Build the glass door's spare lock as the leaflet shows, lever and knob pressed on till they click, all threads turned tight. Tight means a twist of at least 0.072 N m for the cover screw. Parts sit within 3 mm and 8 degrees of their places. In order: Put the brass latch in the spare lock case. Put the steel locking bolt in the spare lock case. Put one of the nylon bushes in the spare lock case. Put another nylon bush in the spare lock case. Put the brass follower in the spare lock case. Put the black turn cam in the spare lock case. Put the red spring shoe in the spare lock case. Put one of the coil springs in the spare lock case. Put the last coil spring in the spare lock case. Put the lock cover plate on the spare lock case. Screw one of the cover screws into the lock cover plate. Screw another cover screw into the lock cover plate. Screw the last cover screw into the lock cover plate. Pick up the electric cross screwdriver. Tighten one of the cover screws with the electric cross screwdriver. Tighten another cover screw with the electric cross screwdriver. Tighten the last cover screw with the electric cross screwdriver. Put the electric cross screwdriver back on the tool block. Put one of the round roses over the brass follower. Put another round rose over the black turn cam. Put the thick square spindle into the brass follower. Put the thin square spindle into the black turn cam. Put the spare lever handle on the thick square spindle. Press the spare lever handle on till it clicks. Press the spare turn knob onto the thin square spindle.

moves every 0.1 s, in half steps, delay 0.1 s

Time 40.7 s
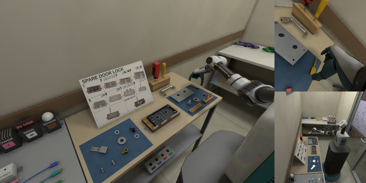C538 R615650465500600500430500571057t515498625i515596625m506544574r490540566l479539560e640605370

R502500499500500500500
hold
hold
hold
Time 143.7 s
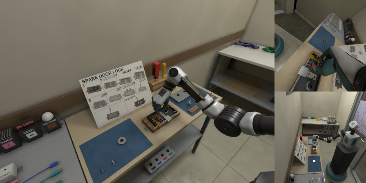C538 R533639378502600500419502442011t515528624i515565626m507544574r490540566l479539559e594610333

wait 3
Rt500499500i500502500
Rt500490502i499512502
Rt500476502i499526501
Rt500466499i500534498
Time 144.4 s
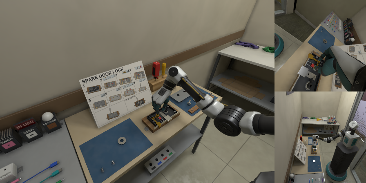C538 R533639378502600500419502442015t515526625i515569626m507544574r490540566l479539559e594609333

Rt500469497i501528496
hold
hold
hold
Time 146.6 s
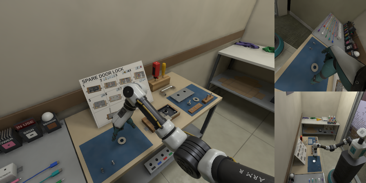C538 R477639339502600500419502442072t515488623i515606624m507544574r490540566l479539559e536610292

B514550500
B512543500
B509535500
B506525500
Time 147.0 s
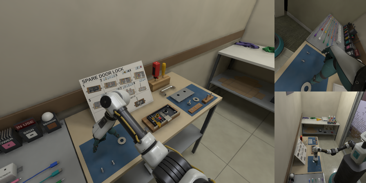C538 R461639327502600500419501442072t515488623i515606624m507544574r490540566l479539559e520610281

B504515500
hold
hold
hold
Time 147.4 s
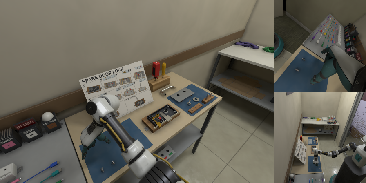C538 R455639324502600500419502442072t515488623i515606624m507544574r490540566l479539559e517609279

hold
hold
hold
hold
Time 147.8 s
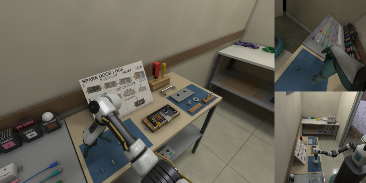C538 R456639324502600500419502442072t515488623i515606624m507544574r490540566l479539559e517610279

hold
hold
R500506490500526500500t500513502i500486502
R503514483500552500500t500516500i500483499
R506518478501566502500t500514498i500485496
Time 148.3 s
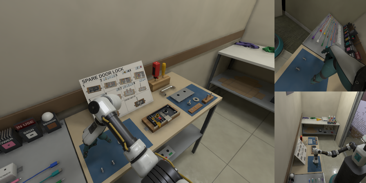C538 R456639324502600500415502447068t515490624i515602625m507544574r490540566l479539559e518611278

R505516479503568500500t500510493i500488485
R503516478501568502500t501511487i501488484
R501516477501568502500t501511485i501489488
R503518478500566500500t501512489i501490496
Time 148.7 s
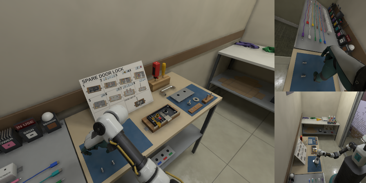C538 R457642320501600499400501491037t515509618i516580612m507544574r490540566l479539559e527623269

R503518478500566500500t501512494i501494499
R502518479502566499500i501495500
R502516479503566500500t500500499i500499499r500500499
R502518479502568499500t499500499i500497499m500500497r500500497l500500498
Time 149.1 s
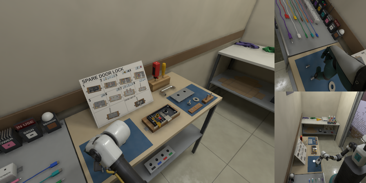C538 R457646315500600499409501542018t517524606i517570607m507544574r490540566l479539559e525632250

R503518480502564499500t500499500i500499500m499500500r500499500l500499500
R503514483502554499500t501503501r500500501l500500501
R502510486502540499500t500501500i500498500m500500501r500500501l500500501
R500508490500526500500t500502500i500500501
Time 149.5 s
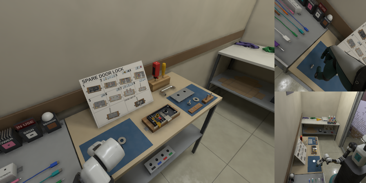C538 R458649312500600500431500573018t517524606i517569607m506544574r490540566l478539559e521633240

R498506494500516500500i500498499
Ri500501500
R500502497
hold
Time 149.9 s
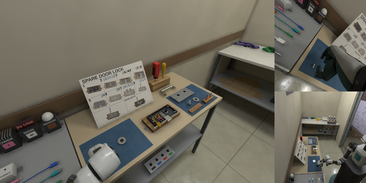C538 R458649311500600500442500582015t517526606i517568607m506544574r490540566l478539559e519633236

hold
hold
R499516498
R502532499
R503540498502502499500
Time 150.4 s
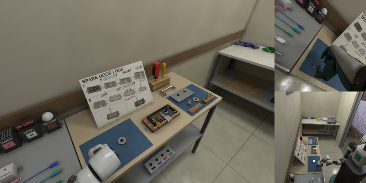C538 R458652311500600500442500581016t517526606i517569607m506544574r490540566l478539559e520634235

R502538499
R499530498
R500526497
R500522497
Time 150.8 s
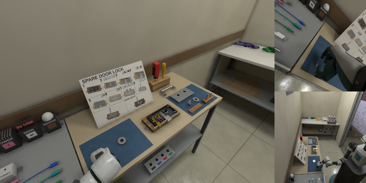C538 R459658311500600500443500582016t517526606i517569607m506544574r490540566l478539559e521635234

R499520498
R500518500
R500514500
R499512498
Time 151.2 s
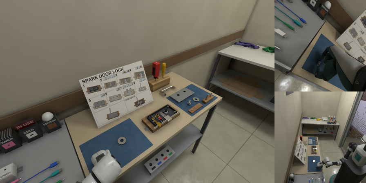C538 R459662311500600501443500582016t517526606i517569607m506544574r490540566l478539559e523635233

R499510498
hold
hold
hold
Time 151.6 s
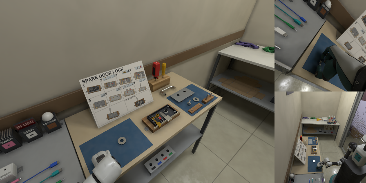C538 R459663311500600501443500582016t517526606i517569607m506544574r490540566l478539559e523635233

Rt501505500i501496500
hold
Ri500496500
Ri500496500
Rt500501500i500496500
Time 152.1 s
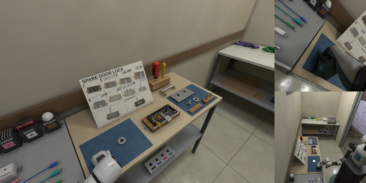C538 R459663311500600501443500582009t518530606i518564607m506544574r490540566l478539559e523635233

Rt500497500i501496500
Rt500499500i500499500
Rt500502499i500498499m500500499r500500499l501500499
Rt500507498i500495498m500500497r500500497l501500497
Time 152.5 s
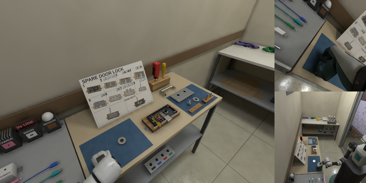C538 R459663311500600501443500582009t518529606i518561608m506544574r490540566l478539559e523635233

Ri501494497
Rt500507497i501493497m500500497r500500497l501500497
Rm500500497r500500497l501501498
Rm500500497l501501498
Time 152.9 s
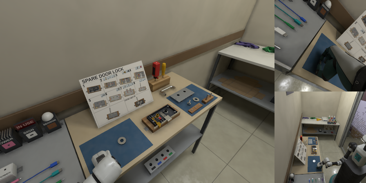C538 R459663311500600501443500582008t518530607i518562608m507544570r490540562l479539556e523635233

Rm500500497r500500497l500500498
hold
Rm500500497r500501497l500500498
hold
Rm500500497r500501498l500501498
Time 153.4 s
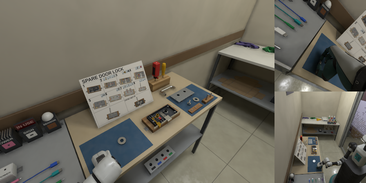C538 R459663311500600501443500582008t518530607i518562608m507544566r490540559l479540553e523635233

R500504497
hold
Rm500501499r500501499l500501499
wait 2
R499498498r499502499
R499490498
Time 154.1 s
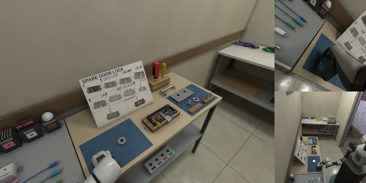C538 R459663311500600501443500582008t518531607i518562608m507545563r490542556l478542551e523635233

R500476500
R500462500
R502436503
R510420510
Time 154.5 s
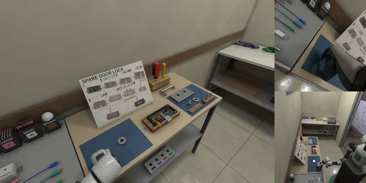C538 R459658311500600500443500582008t518530607i518562608m507545563r490543556l478542551e521634234

R533436535
R555468561
R571490577
R574496580
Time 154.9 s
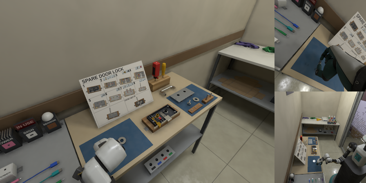C538 R465647318500600501443500582008t518530607i518562608m507545563r490543556l478542551e524634243

R571500577
R571500577
R572500578500500500500
R574500580
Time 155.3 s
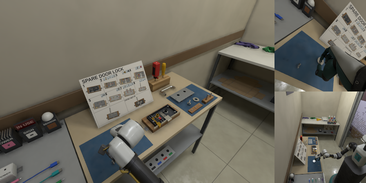C538 R479646335500600500443500582008t518530607i518562608m507545563r490543556l478542551e542631261

R572500578
R571500577
R571500577
R572500578
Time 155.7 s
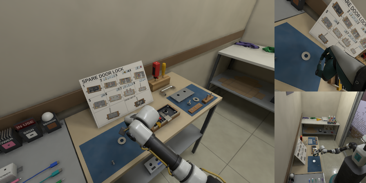C538 R494646352500600500443500582008t518530607i518562608m507545563r490543556l478542551e558623274

R572500578
R572500578
R571500580
R568502576
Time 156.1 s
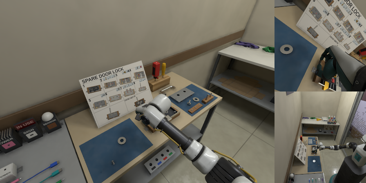C538 R508646368500600500443500582008t518530607i518562608m507545563r490543556l478542551e566613283

R551510557
R533518535
R515524514
R505522504
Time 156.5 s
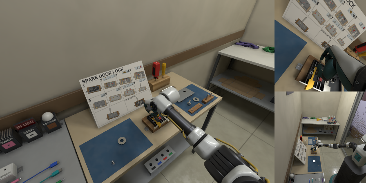C538 R519648381500600500443500582008t518530607i518562608m507545563r490543556l478542551e566607288

R500516497
hold
hold
hold
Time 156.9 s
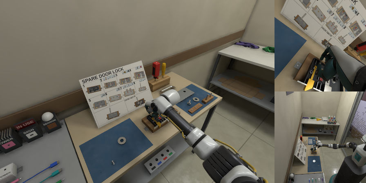C538 R520651382500600500443500582008t518530607i518562608m507545563r490543556l478542551e565608288

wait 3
R499500498
hold
R499504498
R499508498
R498510497
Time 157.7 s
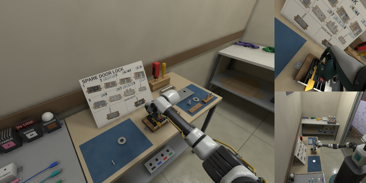C538 R520652382500600500443500582008t518530607i518562608m507545563r490543556l478542551e564608288

R498510497498500501500
R499508498
R500506500
R500508497
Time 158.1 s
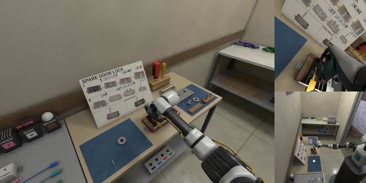C538 R520653382500600499443500582008t518530607i518562608m507545563r490543556l478542551e564608288

R500508497
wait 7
Rt500503498i501496498
Rt500499500i500499500
Rt500498500i500502500
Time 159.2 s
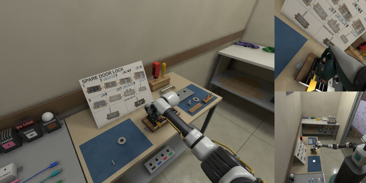C538 R520654382500600499443500582008t518530607i518562608m507545563r490543556l478542551e563609288

Rt499495500i499505500
Ri499506500m500500501r500499501l500500501
Rt500498500m500499503r500499502
Rm500499505l500499501
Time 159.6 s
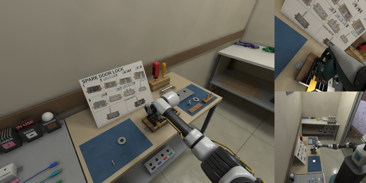C538 R520654382500600499443500582014t517526607i517566608m507545563r490543556l478542551e563609288

Rm500499507r500498506l501497503
R499496498m500500506r500500504l501497504
R499488498m500500505r500499503l501499506
R499480498m500500503r500500502
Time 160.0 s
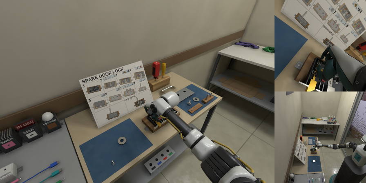C538 R520654381500600499443500582015t517526607i517568608m507544570r490541561l478539554e563609288

R500476497m500500502r500500502
R499470496r500500502l500500502
R498456497m500500501r500500502
R499452498r500500502
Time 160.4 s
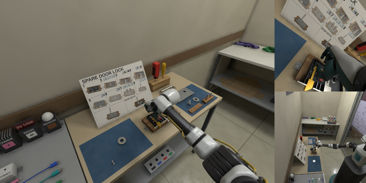C538 R520649381500600500443500582015t517526607i517568608m507544573r490541563l478539558e565607288

R500458500
R500478497r500499501
R499490498r500499501
hold
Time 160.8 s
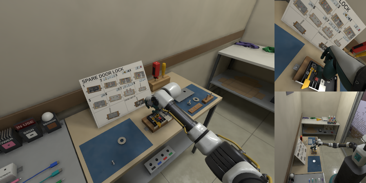C538 R519641382500600500443500582015t517526607i517568608m507544574r490541565l478539559e567605290

hold
hold
hold
R474506467t500499500
R448510436
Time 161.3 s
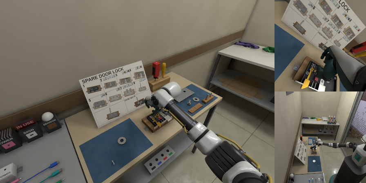C538 R519641381500600500443500582015t517526607i517568608m507544574r490540566l478539559e567605290

R435512418
R435510418
R434512420
R434512420
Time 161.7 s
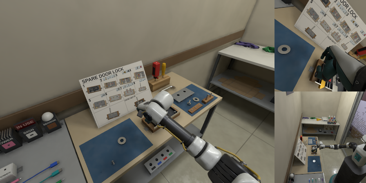C538 R507643365500600500443500582015t517525607i517568608m507544574r490540566l478539559e568612284

R435512421
R435512421
R435512421500498500500
R435512421
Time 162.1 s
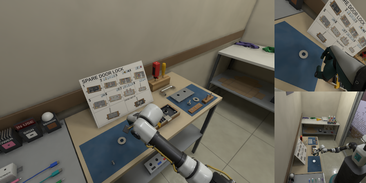C538 R494645349500600500443500582015t517525607i517568608m507544574r490540566l478539559e561622275

R435514421
R435512421
R435512421
R436512423
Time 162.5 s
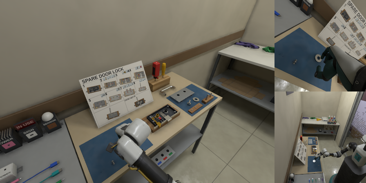C538 R479648331500600500442500582015t517525607i517568608m507544574r490540566l478539559e543633258

R447510435
R458506449
R474506467
R481506477
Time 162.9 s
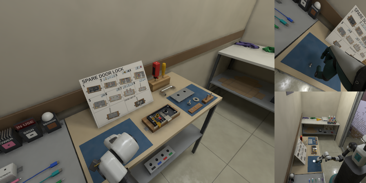C538 R471649321500600500442500582015t517525607i517568608m507544574r490540566l478539559e534635248

R491504487
hold
hold
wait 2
R500516500
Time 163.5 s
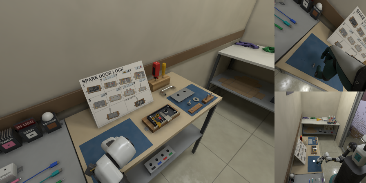C538 R469650319500600500442500581015t517525607i517568608m507544574r490540566l478539559e531635244

R500530500
R502540499502502499500
R500538500
R499532498
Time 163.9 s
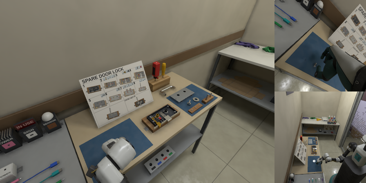C538 R470655319500600500443500582015t517525607i517568608m507544574r490540566l478539559e532636243

R499524498
R500520497
R499520498
R499518498
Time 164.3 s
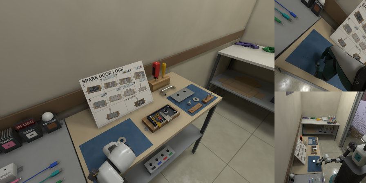C538 R470660319500600500443500582015t517525607i517568608m507544574r490540566l478539559e533637242

R499514498
R500512497
R500510497
hold
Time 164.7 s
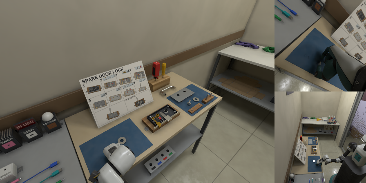C538 R470663319500600501443500582015t517525607i517568608m507544574r490540566l478539559e534637241

hold
R500502500
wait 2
R499500498
Rt500505500i501495500
hold
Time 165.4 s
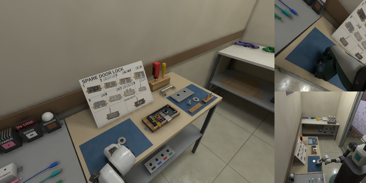C538 R470663319500600500443500582015t517525607i517568608m507544574r490540566l478539559e534637241

Ri501495500
Rt500502500i500495500
Rt500502500i500495500
Rt500498499i500499499
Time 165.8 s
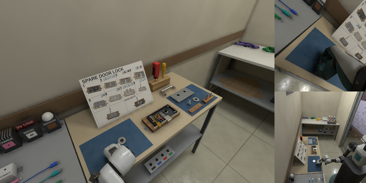C538 R470663319500600501443500582008t517530607i518562609m507544574r490540566l478539559e534637241

Rt500501498i500498498m500500499r500500499
Rt500504497i501496497m500500497r500500497l501501498
Rt501506498i501495498
Rt500505498m500500497r500500497l501501497
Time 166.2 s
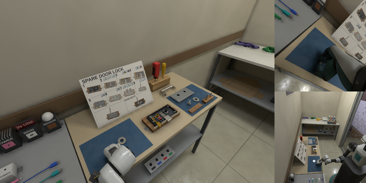C538 R470663319500600501443500582008t517530606i518562608m507544572r490540564l479539558e534637241

Rt500505498i501492497m500500497r500500497
Rt500505497m500500497l500500498
Rm500500497r500500497l500500498
hold
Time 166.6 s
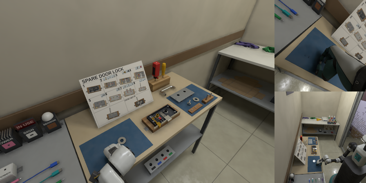C538 R470663319500600501443500582007t518530607i518562608m507544569r490540561l479540556e534637241

R499498498m500500497r500501497l500501498
R499494498
R499486498m500500497r500501498l500501498
R500480497
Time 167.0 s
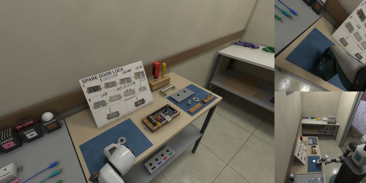C538 R470662319500600501443500582007t518530607i518562609m507544565r490541558l478541553e533637242

R500468497
R499454498m500501499r500501499l500501499
R499444498
R499444498
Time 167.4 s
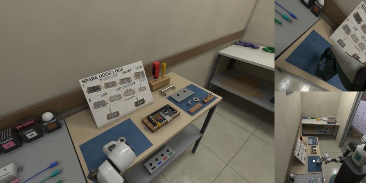C538 R470656319500600501443500582008t518530607i518562609m507544564r490541557l478542552e532636243

R499454498
R499466498
R499480498
R500492497
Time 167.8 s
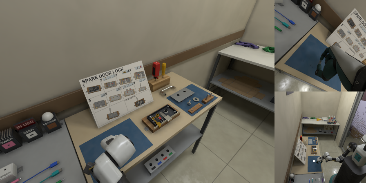C538 R469646319500600501443500582008t518530607i518562609m507545563r490542556l478542551e529635245

hold
hold
hold
B500498500
B499494500
